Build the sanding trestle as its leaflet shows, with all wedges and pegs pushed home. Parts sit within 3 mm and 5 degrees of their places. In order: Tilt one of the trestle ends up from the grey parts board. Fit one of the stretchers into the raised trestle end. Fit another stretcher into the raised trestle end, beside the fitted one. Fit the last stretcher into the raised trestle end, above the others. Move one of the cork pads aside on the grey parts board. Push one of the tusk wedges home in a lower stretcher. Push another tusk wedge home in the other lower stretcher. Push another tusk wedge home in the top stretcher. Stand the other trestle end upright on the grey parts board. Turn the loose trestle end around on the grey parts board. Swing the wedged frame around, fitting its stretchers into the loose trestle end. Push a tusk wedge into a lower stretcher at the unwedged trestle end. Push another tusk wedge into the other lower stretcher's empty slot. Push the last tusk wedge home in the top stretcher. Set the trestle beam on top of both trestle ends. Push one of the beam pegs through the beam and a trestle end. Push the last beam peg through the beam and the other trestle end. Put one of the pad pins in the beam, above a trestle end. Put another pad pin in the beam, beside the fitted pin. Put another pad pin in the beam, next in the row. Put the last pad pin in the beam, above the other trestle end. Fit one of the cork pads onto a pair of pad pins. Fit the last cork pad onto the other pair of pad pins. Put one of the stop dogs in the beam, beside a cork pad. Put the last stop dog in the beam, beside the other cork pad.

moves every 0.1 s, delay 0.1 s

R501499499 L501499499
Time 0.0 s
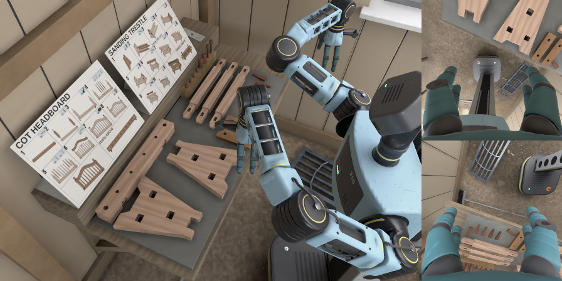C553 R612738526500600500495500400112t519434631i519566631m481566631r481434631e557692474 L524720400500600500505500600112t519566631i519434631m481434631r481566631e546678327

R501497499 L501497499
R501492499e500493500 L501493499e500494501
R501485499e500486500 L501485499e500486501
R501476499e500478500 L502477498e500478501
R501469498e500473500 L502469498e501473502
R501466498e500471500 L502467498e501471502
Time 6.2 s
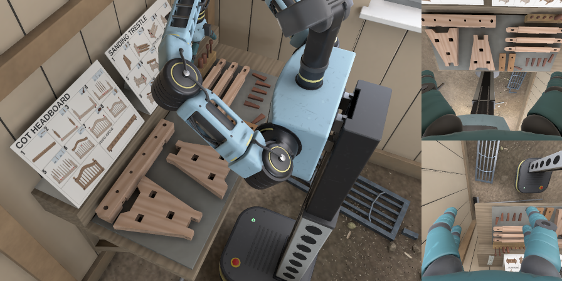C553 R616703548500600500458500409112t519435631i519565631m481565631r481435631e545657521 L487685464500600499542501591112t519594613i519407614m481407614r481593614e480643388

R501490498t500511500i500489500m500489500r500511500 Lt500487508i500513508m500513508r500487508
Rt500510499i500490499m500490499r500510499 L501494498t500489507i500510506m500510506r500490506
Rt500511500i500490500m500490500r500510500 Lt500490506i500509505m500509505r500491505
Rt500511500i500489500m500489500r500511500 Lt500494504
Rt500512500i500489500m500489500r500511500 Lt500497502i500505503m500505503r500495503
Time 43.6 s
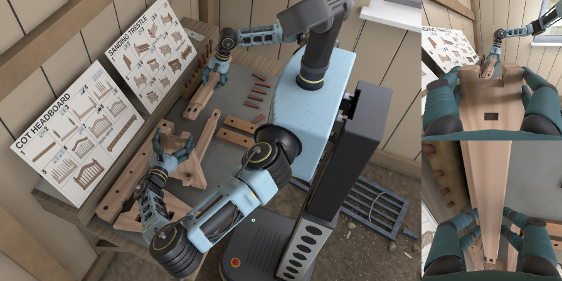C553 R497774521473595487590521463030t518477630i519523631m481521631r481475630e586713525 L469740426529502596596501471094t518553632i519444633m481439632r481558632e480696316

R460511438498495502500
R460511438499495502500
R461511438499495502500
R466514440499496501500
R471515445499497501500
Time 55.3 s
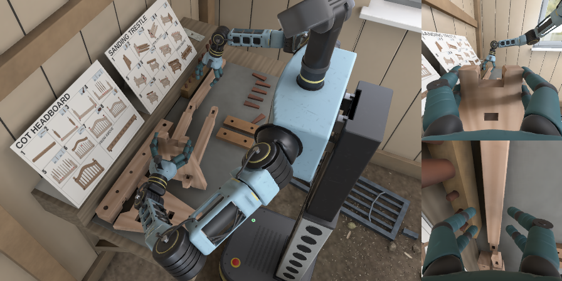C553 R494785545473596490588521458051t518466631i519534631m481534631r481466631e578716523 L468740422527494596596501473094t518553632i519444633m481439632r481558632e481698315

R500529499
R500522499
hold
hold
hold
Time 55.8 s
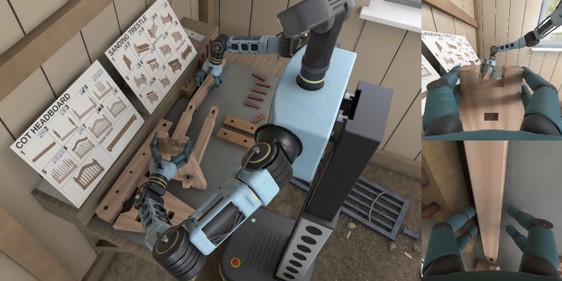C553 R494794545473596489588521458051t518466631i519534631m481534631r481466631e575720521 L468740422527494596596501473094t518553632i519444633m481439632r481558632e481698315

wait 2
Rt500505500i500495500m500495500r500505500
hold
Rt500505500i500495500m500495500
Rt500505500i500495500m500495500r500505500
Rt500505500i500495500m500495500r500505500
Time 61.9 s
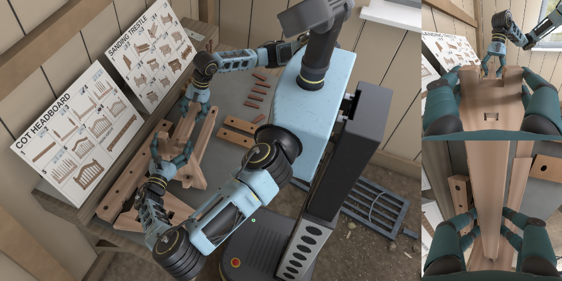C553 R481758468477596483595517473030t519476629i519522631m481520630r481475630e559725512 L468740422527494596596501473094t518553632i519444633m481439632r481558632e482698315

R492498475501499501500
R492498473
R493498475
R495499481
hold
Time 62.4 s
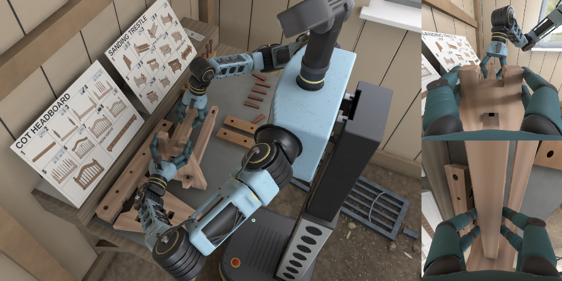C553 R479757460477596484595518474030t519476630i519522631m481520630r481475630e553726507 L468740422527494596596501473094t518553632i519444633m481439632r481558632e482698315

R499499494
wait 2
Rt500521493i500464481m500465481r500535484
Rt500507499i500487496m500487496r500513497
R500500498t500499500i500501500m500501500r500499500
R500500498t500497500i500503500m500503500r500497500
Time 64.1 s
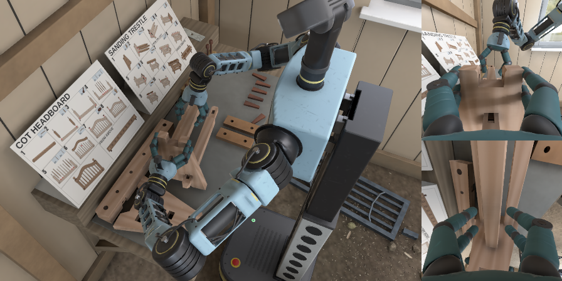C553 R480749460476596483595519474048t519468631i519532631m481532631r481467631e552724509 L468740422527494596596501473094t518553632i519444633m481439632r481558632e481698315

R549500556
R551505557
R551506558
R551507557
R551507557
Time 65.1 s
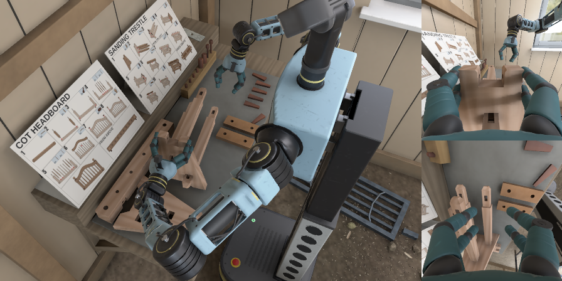C553 R518751502477596483595518474048t519468631i519532631m481532631r481467631e603679531 L468740422527494596596501473094t518553632i519444633m481439632r481558632e481698315

R545504554501501500500
R548503559
R550504561
R547504557
R534504540
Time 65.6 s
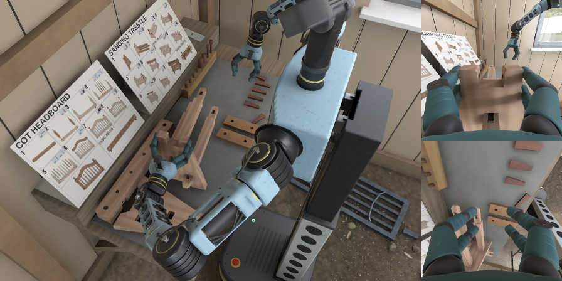C553 R533752520476596483595519474048t519468631i519532631m481532631r481467631e606653524 L468740422527494596596501473094t518553632i519444633m481439632r481558632e481698315

R519502522
hold
hold
hold
hold
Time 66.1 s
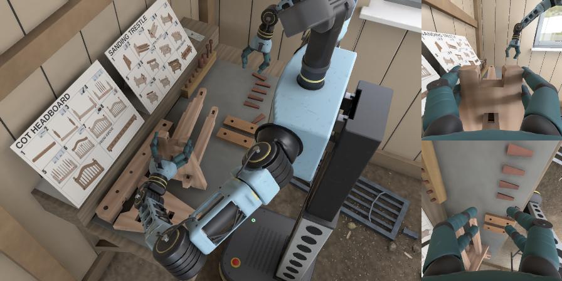C553 R542753531476596483595519474048t519468631i519532631m481532631r481467631e610651522 L468740422527494596596501473094t518553632i519444633m481439632r481558632e481698315

L502508506498500500500
L504508513495500501500
L505508519492500501500
L505509521491500501500
L505509519491500501500
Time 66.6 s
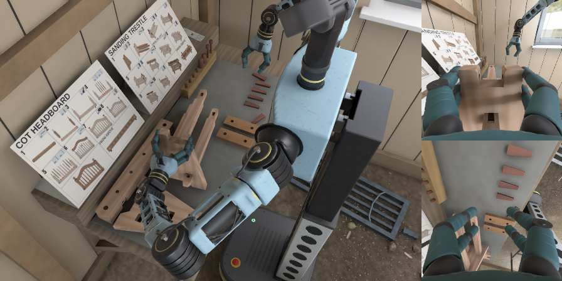C553 R542753531477596483595519474048t519468631i519532631m481532631r481467631e610651522 L469740427527501596596501473094t518553632i519444633m481439632r481558632e480697317

L504509516492500501500
L502509510
hold
L500509501
L500509499501500499500
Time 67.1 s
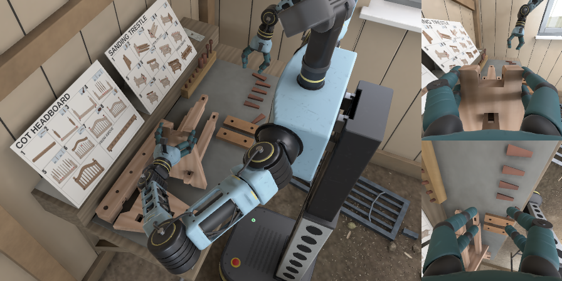C553 R542753531477596483595519474048t519468631i519532631m481532631r481467631e610651522 L471740432527512596596501472094t518553632i519444633m481439632r481558632e478695318

hold
hold
L499500499500500500500
hold
hold
hold
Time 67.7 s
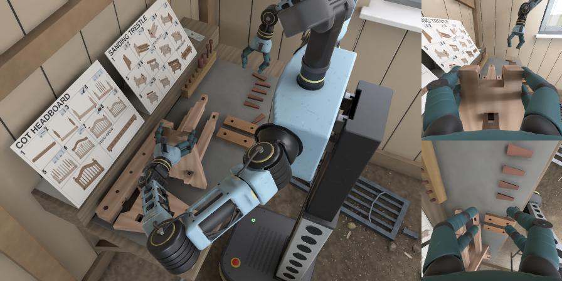C553 R542753531477596483595518474048t519468631i519532631m481532631r481467631e610651522 L471740432527513595596501472094t518553632i519444633m481439632r481558632e478695318

L501499499500500500500
hold
R501500499
hold
L501500499502500500500t501466499i500553495m500555499r500446497
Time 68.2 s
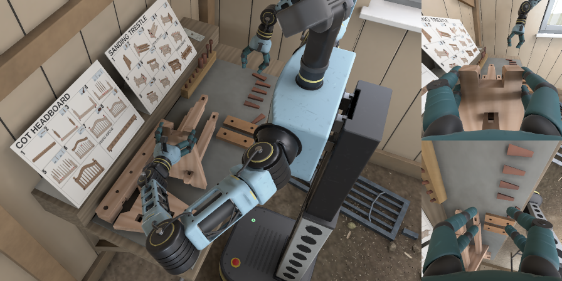C553 R542753531477596483595518474048t519468631i519532631m481532631r481467631e610651522 L471740432527514595596500473094t518553632i519444633m481439632r481558632e478694317

L501500499501500500500t500484501i500526502m500526504r500474503
Lt500501500i500499500m500499500r500501500
Lt500502500i500498500m500498500r500502500
Lt500504500i500496500m500496499r500504500
Lt500515498i500488497m500489495r500511496
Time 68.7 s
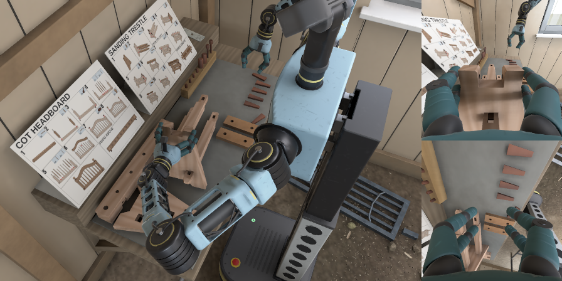C553 R542753531477596483595518474048t519468631i519532631m481532631r481467631e610651522 L471740432527514595596500473100t518556631i519440632m481435631r481562632e478694317

Lt500516496i500486494m500487493r500514494
Lt500510497i500491496m500492495r500509496
Li500497498m500501500r500502499
L499502494502500499500t501500500r500498501
L496506486503500498500
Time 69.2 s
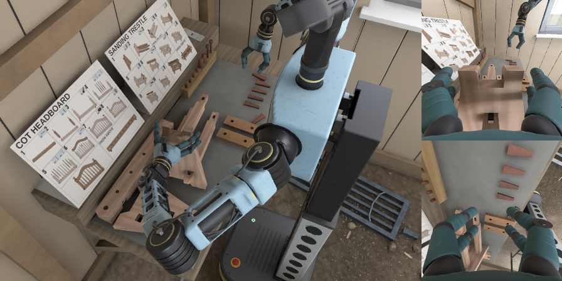C553 R542753531477596483595518474048t519468631i519532631m481532631r481467631e610651522 L471740432527513595596501473112t518571628i519428628m481426626r481573628e478695318

L493505478
L492499473m500501501
L492487469
L492475467
L493474472
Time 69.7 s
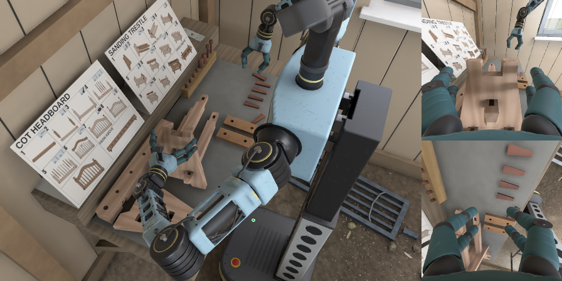C553 R542753531477596483595518474048t519468631i519532631m481532631r481467631e610651522 L468740424527511596596499473112t519571628i519429628m481429628r481571628e481693314

L496481482
hold
L500496497
hold
hold
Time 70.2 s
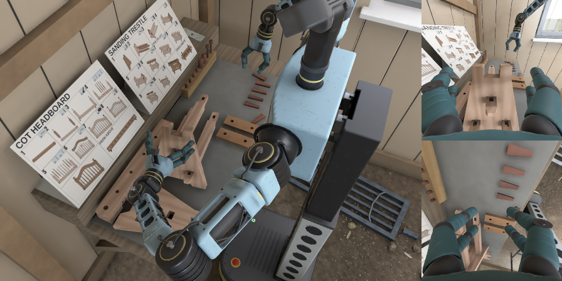C553 R542753531477596483595518474048t519468631i519532631m481532631r481467631e610651522 L466734418527511596596499473112t519571628i519429628m481429628r481571628e485689309

hold
B498505500
B493516500
B486531499
B481542499
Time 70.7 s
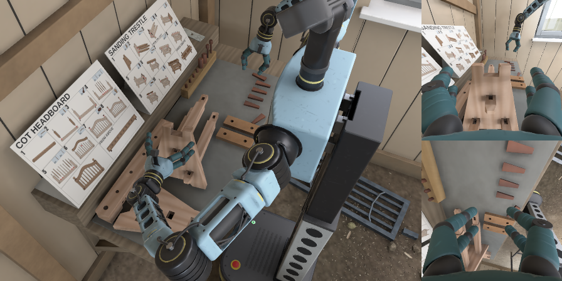C553 R542754528477596483595518474048t519468631i519532631m481532631r481467631e610651519 L466734415527511595596499472112t519571628i519429628m481429628r481571628e485689306

B479545499
B482540500
B487529500
hold
hold
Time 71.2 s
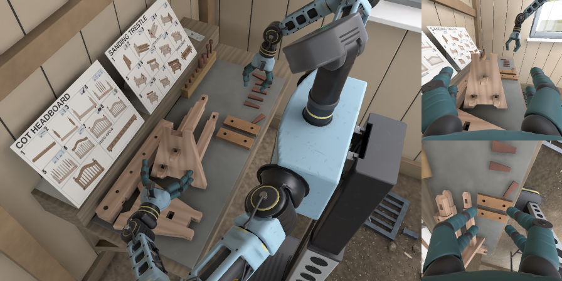C553 R542752503477596484595519474048t519468631i519532631m481532631r481467631e610651496 L466734390528510596596500472112t519571628i519429628m481429628r481571628e484689283

hold
hold
L500500494
hold
hold
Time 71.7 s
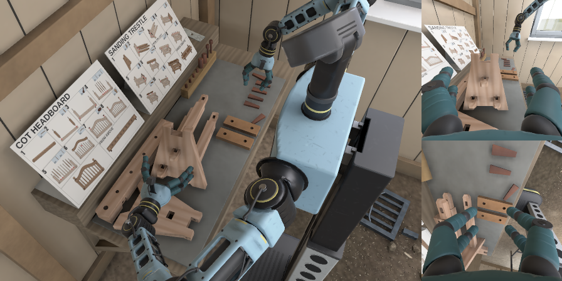C553 R542753505477596483595518474048t519468631i519532631m481532631r481467631e610651496 L466734393528510596596500472112t519571628i519429628m481429628r481571628e485689284

hold
hold
hold
hold
hold
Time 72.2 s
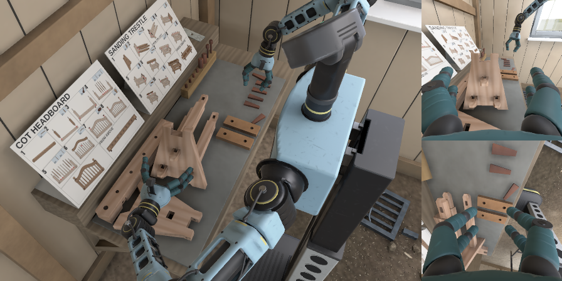C553 R542753506477596483595518474048t519468631i519532631m481532631r481467631e610651496 L466734393528511596596499472112t519571628i519429628m481429628r481571628e485689284

R497504491502492500500t500494500i500506500m500506500r500495500
R493509485504484499500t500491500i500509500m500509500r500492500
R489514480505477499500t500492500
R488515477505475498500
R487515476506474499500
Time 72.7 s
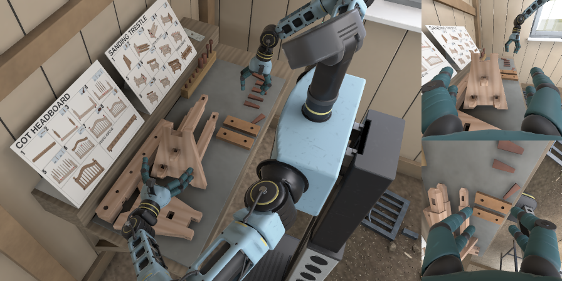C553 R540756501480597483598518490064t519460631i519540631m481540631r481461631e608653498 L466734393528511596596499472112t519571628i519429628m481429628r481571628e485689284

R487515476506474499500
R488515476506474499500
R488515476506474499500
R488515476506474499500
R487515476506474499500
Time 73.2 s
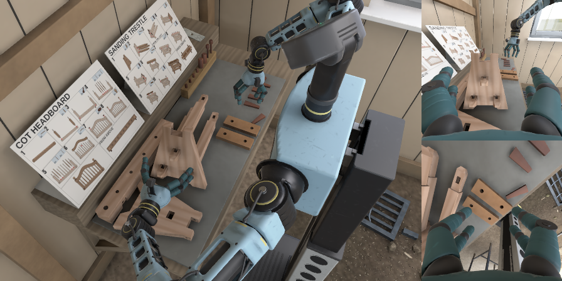C553 R535762492488598485595515526066t519459631i519541631m481541631r481459631e605664503 L466734393528511596596500472112t519571628i519429628m481429628r481571628e485689284

R487515477507474499500
R487515477507474499500
R487515476507474499500
R487515476506474499500
R487516475506474499500
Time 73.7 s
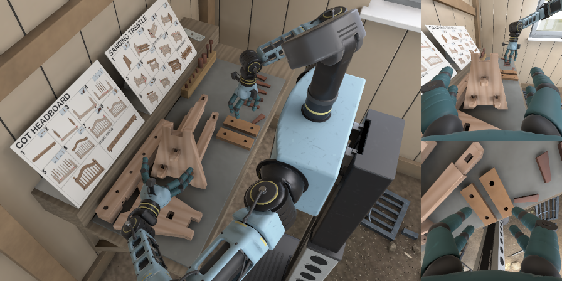C553 R530769483495599490580510559066t519459631i519541631m481541631r481459631e603686505 L466734393528511596596499472112t519571628i519429628m481429628r481571628e485689284

R487516475506474499500
R487516475506473499500
R488517476506474499500
R489524479506477499500
R491530483505481499500
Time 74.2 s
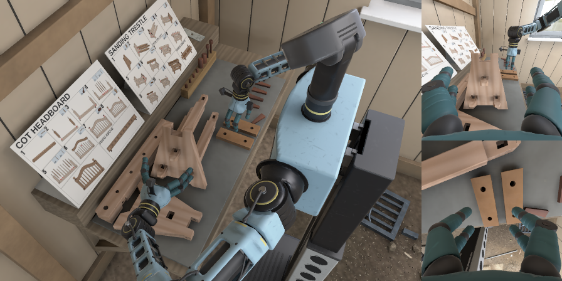C553 R525775474499600497555503584066t519459631i519541631m481541631r481459631e598706501 L466734393528511596596499472112t519571628i519429628m481429628r481571628e485689284

R495525488
R498515493
hold
R501502499500499500500
hold
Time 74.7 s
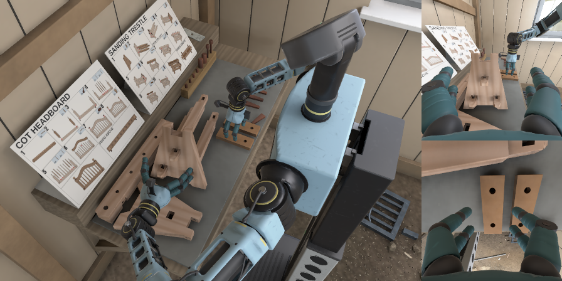C553 R523783471500600500543500590066t519459631i519541631m481541631r481459631e593715497 L466734393528510596596500472112t519571628i519429628m481429628r481571628e485689284

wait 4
R502499500
hold
R502499500
hold
hold
R502510500
